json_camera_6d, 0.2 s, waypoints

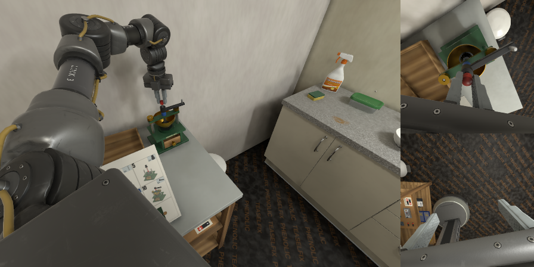R 584 246 263, 0 72 69, 74 47 -48, 110. L -171 -146 810, 0 72 69, 99 12 -12, 18. Base. Head 42 44. Camera 1526, 0 -72 -70
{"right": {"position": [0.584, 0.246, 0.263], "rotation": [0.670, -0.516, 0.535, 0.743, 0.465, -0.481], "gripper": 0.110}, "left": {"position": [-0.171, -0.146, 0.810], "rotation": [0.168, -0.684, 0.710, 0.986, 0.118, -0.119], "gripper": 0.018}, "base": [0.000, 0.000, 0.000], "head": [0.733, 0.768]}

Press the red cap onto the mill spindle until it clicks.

{"right": {"position": [0.585, 0.247, 0.262], "rotation": [0.670, -0.516, 0.534, 0.743, 0.466, -0.481], "gripper": 0.110}, "left": {"position": [-0.171, -0.146, 0.809], "rotation": [0.174, -0.684, 0.708, 0.985, 0.123, -0.123], "gripper": 0.000}, "base": [0.000, 0.000, 0.000], "head": [0.733, 0.768]}
